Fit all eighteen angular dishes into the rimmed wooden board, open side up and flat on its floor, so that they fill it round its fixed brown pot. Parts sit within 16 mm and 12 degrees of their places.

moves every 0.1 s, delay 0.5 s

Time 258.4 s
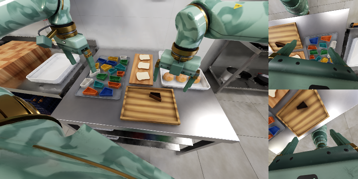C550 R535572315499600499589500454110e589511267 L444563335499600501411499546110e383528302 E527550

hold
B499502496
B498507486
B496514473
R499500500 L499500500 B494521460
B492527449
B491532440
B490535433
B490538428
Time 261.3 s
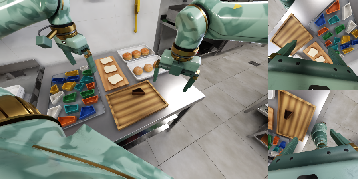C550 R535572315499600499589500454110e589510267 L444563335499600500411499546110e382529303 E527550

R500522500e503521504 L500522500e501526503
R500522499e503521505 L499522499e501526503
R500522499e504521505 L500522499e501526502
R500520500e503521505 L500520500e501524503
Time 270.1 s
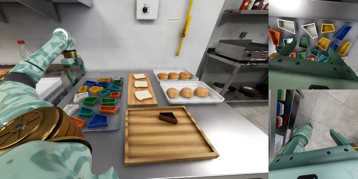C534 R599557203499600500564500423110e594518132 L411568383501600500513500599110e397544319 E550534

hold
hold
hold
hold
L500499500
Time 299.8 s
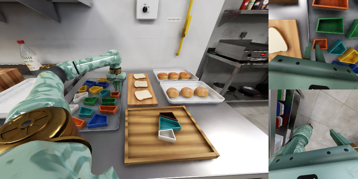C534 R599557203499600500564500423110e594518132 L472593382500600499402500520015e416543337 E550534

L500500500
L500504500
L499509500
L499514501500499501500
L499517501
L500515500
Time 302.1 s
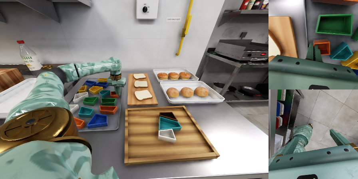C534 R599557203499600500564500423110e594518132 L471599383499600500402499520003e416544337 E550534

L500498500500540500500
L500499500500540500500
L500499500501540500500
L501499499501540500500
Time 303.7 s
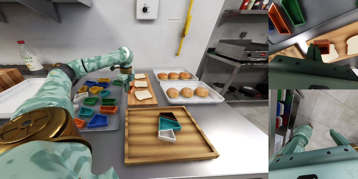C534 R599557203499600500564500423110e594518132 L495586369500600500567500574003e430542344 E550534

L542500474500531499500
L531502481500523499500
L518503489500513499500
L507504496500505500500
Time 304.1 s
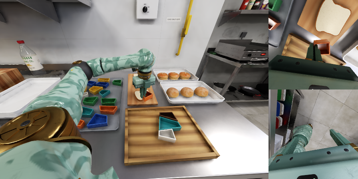C534 R599557203499600500564500423110e594518132 L518586355499600500598501521003e450543350 E550534

L501503499
L500501500500500499500
L500499500
hold
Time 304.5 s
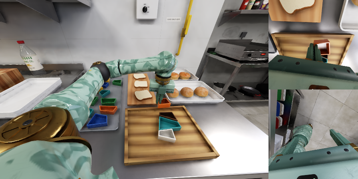C534 R599557203499600500564500423110e594518132 L535587344499600500598501478003e464545350 E550534

hold
hold
hold
hold
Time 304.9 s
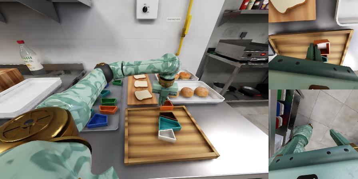C534 R599557203499600500564500423110e594518132 L536588344500600500597500476003e465545350 E550534

hold
L499500500
L500502501
L500504502500501500500
L500504503
L500504502
L500504501500500499500
L500504500
L500505500
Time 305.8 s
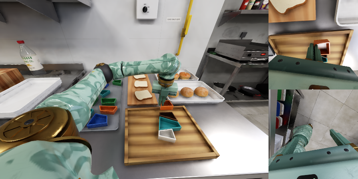C534 R599557203499600500564500423110e594518132 L536589344500600500597500476003e465546350 E550534

L500505499
L499504499
L499504499
L499504498
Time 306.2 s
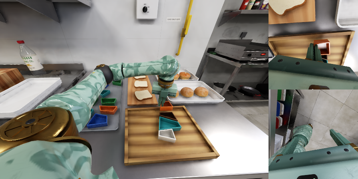C534 R599557203499600500564500423110e594518132 L536591345500600500597499475003e464548350 E550534

L499504497
L498504497
L499504498
L499504499
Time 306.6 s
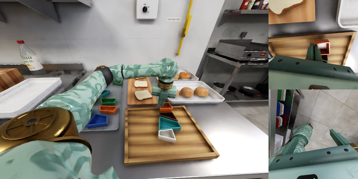C534 R599557203499600500564500423110e594518132 L536593345501600500597499475003e464549350 E550534

L500504500
L500505500
L500505500
L499504500
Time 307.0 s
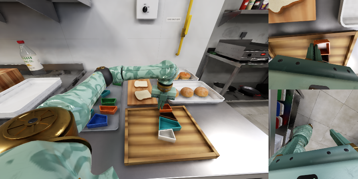C534 R599557203499600500564500423110e594518132 L536596344501600500597499475003e464550350 E550534

L499504500
L499505500
L500504500
hold
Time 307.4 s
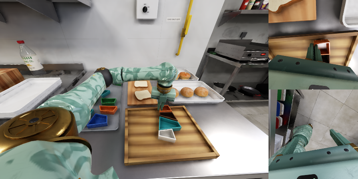C534 R599557203499600500564500423110e594518132 L536598344501600500597499475003e464551350 E550534

hold
L500501500500500500510
L500501500500500500508
hold
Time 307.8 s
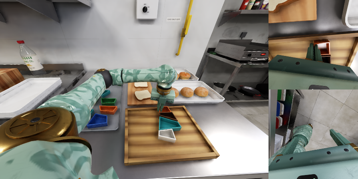C534 R599557203499600500564500423110e594518132 L536600344501600500597499475003e463552349 E550534

L499499499
L499498499
L499494500
L499489501
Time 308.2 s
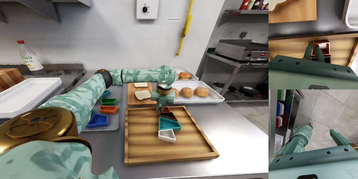C534 R599557203499600500564500423110e594518132 L536600344501600500597499475011e463553349 E550534

L495481506
L489477514501499500504
L480483526502497500500
L471491537503496500500
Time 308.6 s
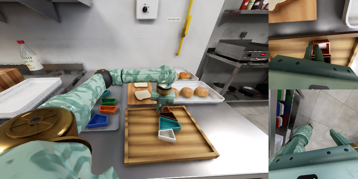C534 R599557203499600500564500423110e594518132 L536599344501600500597499475011e463552349 E550534

L465497545503496500500
L463499548503496499500
L462499549504495499500
L462499550504495500500
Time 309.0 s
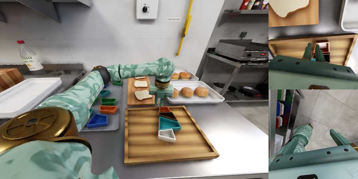C534 R599557203499600500564500423110e594518132 L531592351501600502597499477015e459548350 E550534

L461500550504495500500
L461499550504495500500
L461499550504495500500
L462499551505495500500
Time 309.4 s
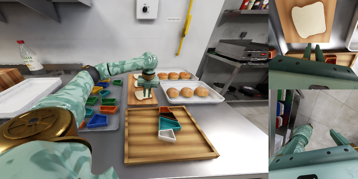C534 R599557203499600500564500423110e594518132 L515591371502600506599499484015e445548349 E550534

L462499551505495500500
L461499550505495500500
L462499549505495500500e508495503
L465499548504495500500e518496504
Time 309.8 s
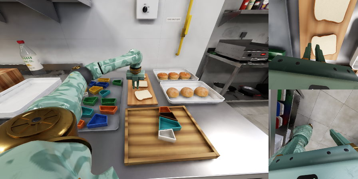C534 R599557203499600500564500423110e594518132 L498591393501599511600500491015e438548347 E550534

L471500540504496500500e521497505
L479503529504497501500
L488504517
L496505507
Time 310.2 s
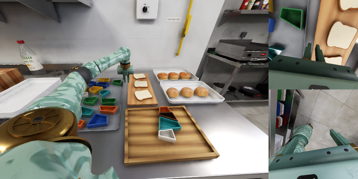C534 R599557203499600500564500423110e594518132 L481591415500599516600500499015e440548347 E550534

L500504502
hold
hold
hold
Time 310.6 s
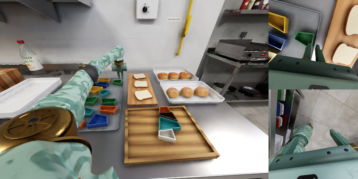C534 R599557203499600500564500423110e594518132 L471592428499598519600500503015e448547349 E550534

hold
L500504499
L500510498
L500515498
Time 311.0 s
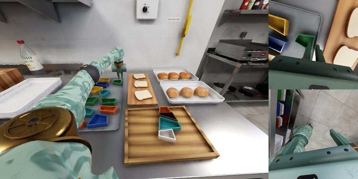C534 R599557203499600500564500423110e594518132 L471593428499598520600500503015e448547349 E550534

L500517498499500501500
L500515499
L500512500500500500500
L500507499
L500503499
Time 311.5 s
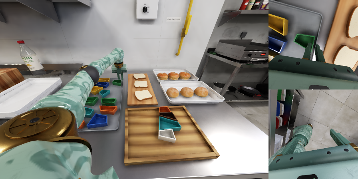C534 R599557203499600500564500423110e594518132 L471596428499598520600500503015e447549349 E550534

hold
L500500500500500500485
hold
hold
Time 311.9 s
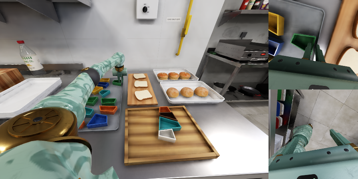C534 R599557203499600500564500423110e594518132 L471603428498598519600501503015e447551349 E550534

hold
hold
L499494500
L500487499
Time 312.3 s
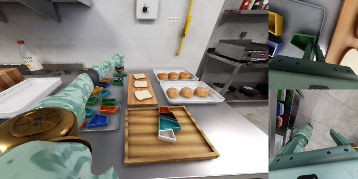C534 R599557203499600500564500423110e594518132 L471603428498598519600501503004e447551349 E550534

L501475496500498500500
L503466492500494500500
L508467480500486500500
L515474466499477500500
L520484454499469500500
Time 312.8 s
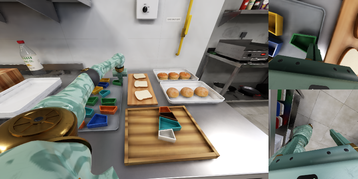C534 R599557203499600500564500423110e594518132 L471602428498598519600501503003e447550349 E550534

L525493445499463500500
L527499441498460500500
L527500440498459499500
L527500440498459500500
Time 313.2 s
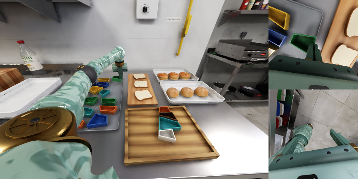C534 R599557203499600500564500423110e594518132 L474589422495598520598501518003e441547348 E550534

L527500439498459500500e507488502
L528501439498459500500
L528500439498460500500
L528500440498467501500
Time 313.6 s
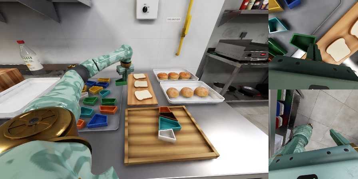C534 R599557203499600500564500423110e594518132 L485586398486598515574500568003e436545346 E550534

L529499440498475501500
L529499440499485500500
L528500441499493500500
L528500442
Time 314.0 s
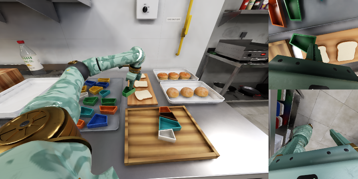C534 R599557203499600500564500423110e594518132 L497586373481598505522499598003e440540348 E550534

L527499445
L522500455
L516501466
L509503479
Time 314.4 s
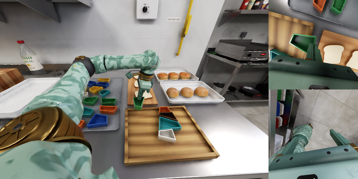C534 R599557203499600500564500423110e594518132 L510586347480598499490499600003e450536349 E550534

L504504490
hold
hold
hold
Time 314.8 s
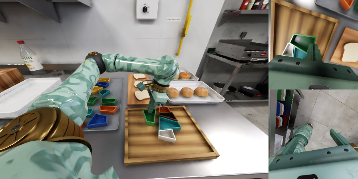C534 R599557203499600500564500423110e594518132 L520586326480598499489499599003e463533349 E550534

hold
hold
hold
hold
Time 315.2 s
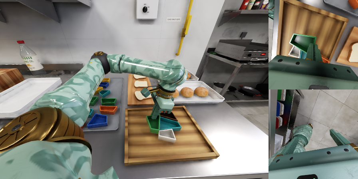C534 R599557203499600500564500423110e594518132 L522588322480598498489500599003e465534349 E550534

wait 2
L500500500
L500502500
L499504501
L499505501
L499505501499499501500
L499504501
L499504501
L499504501
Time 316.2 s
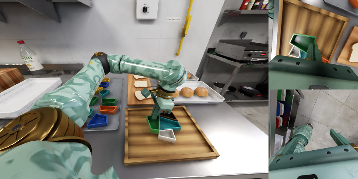C534 R599557203499600500564500423110e594518132 L522589323480598498489500599003e465534349 E550534

L499505501
L500505500
L500504499
L500504498
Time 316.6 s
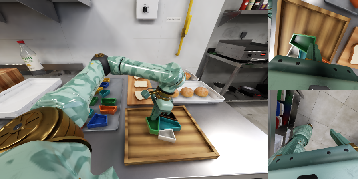C534 R599557203499600500564500423110e594518132 L522591323479598497488501599003e465536349 E550534

L501504498
L501504498
L500504499
L500505499
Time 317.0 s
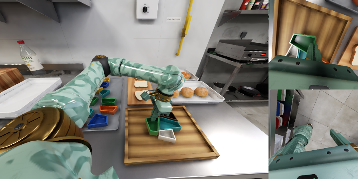C534 R599557203499600500564500423110e594518132 L522593323479598497488501599003e465537350 E550534

L500505499
L500504499
L500504500
L499504500
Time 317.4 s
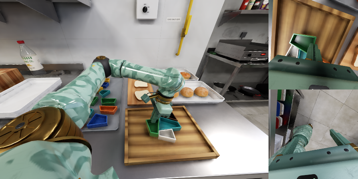C534 R599557203499600500564500423110e594518132 L522595323479598497488501599003e465538350 E550534

L499505500
L499505500
L500503500
hold
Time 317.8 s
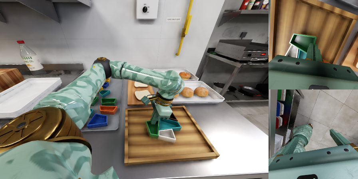C534 R599557203499600500564500423110e594518132 L522598323479598497488501599003e466540350 E550534

hold
L500501500500500500510
L500501500500500500508
hold
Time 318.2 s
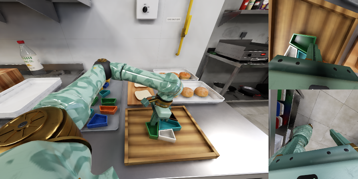C534 R599557203499600500564500423110e594518132 L522600323480598497488501599003e466541350 E550534

hold
L499498499
L499494499
L498489500
L493482504500500499500
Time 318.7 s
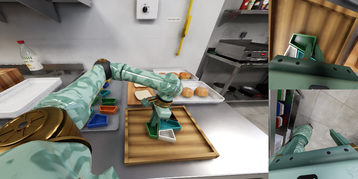C534 R599557203499600500564500423110e594518132 L522600323479598497488501599011e465541350 E550534

L486478508500501498504
L473483515500501498500
L462491522500501497500
L454497526501501496500
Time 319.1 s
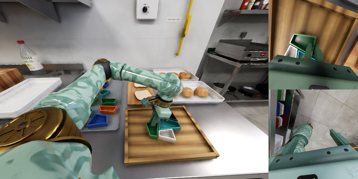C534 R599557203499600500564500423110e594518132 L522598323479598497488501599011e465540350 E550534

L449499529501501496500
L448500530501501496500
L447500530501501496500
L447500530501501496500
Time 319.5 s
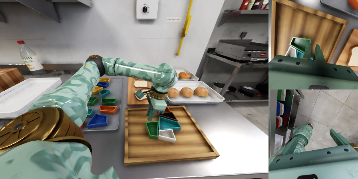C534 R599557203499600500564500423110e594518132 L513591328483598497489501599015e450537349 E550534

L448501531501501496500
L449500531501501496500
L451500528501501496500
L460502523501501497500
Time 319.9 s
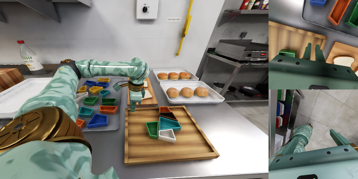C534 R599557203499600500564500423110e594518132 L492591340490599498491501600015e422542340 E550534

L470503517501501498500e485508483
L483506511
L493507505501500500500
L498505501
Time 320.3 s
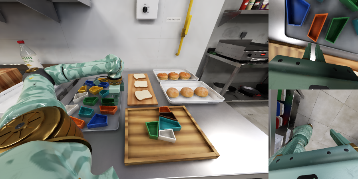C534 R599557203499600500564500423110e594518132 L469591354497600499493501600015e402545326 E550534

hold
hold
hold
hold
